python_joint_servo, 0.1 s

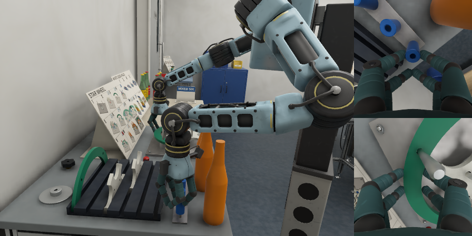R joints 63 -8 -101 19 -94 64 23, 547 -66 29, -2 -3 -100, -99 -14 3, 29, tips 18 -21 130, 19 24 131, -19 24 130, -19 -22 131. L joints -49 20 25 123 32 -81 -27, 187 403 42, 0 0 -100, -95 31 0, 19, tips 19 17 130, 19 -18 131, -19 -7 127, -19 6 127. Torso joints 856. Base. Camera -78 879 426, 47 -83 -29, -86 -50 4
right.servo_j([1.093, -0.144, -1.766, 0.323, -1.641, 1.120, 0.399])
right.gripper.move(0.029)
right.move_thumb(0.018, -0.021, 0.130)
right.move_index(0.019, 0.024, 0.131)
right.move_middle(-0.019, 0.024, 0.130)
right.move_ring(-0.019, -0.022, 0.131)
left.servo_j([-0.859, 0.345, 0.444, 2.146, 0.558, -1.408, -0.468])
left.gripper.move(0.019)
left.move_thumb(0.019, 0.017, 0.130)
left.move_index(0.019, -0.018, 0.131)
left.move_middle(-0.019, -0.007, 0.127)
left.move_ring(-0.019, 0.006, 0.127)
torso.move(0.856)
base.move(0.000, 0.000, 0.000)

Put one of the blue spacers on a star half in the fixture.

right.servo_j([1.116, -0.098, -1.772, 0.416, -1.648, 1.133, 0.446])
right.gripper.move(0.043)
right.move_thumb(0.018, -0.031, 0.130)
right.move_index(0.019, 0.031, 0.131)
right.move_middle(-0.019, 0.032, 0.130)
right.move_ring(-0.019, -0.031, 0.131)
left.servo_j([-0.794, 0.391, 0.443, 2.244, 0.582, -1.555, -0.398])
left.gripper.move(0.003)
left.move_thumb(0.019, 0.009, 0.128)
left.move_index(0.019, -0.005, 0.126)
left.move_middle(-0.019, -0.006, 0.127)
left.move_ring(-0.019, 0.003, 0.126)
